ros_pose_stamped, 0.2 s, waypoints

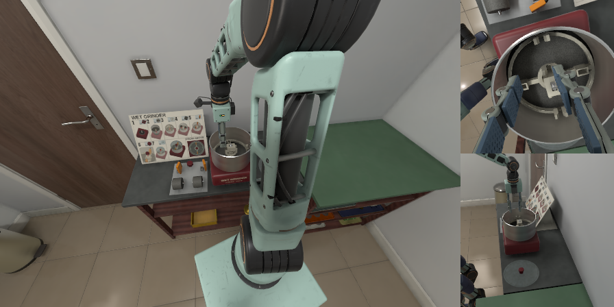R 457 -70 257, 1 0 -100, 96 -28 1, 46. Base. Camera -9 103 713, 61 -28 -75, -41 -91 0
pose: {position: {x: 0.4567, y: -0.0695, z: 0.2567}, orientation: {x: 0.800, y: 0.601, z: 0.005, w: 0.004}}
gripper: {position: 0.0458}
base: {forward: 0.0000, left: 0.0000, turn_left: 0.000}

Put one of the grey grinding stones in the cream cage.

pose: {position: {x: 0.4490, y: -0.0209, z: 0.2621}, orientation: {x: 0.804, y: 0.595, z: 0.001, w: 0.002}}
gripper: {position: 0.0798}
base: {forward: 0.0000, left: -0.0001, turn_left: 0.000}
